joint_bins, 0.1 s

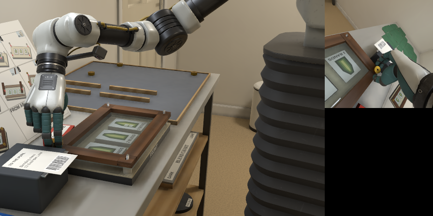R joints 24 44 75 64 -73 -42, 504 -486 71, 0 -1 -100, 87 50 0, 29, tips 15 24 124, 24 70 125, 6 67 124, -10 40 66, -22 39 59. Torso joints 389. Base. Camera 1090 43 434, -84 -41 -35, -44 90 3

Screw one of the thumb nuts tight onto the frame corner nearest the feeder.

146 123 105 126 110 95 84 128 128 128 128 128 128 128 128 128 128 128 128 128 128 128 128 128 128 128
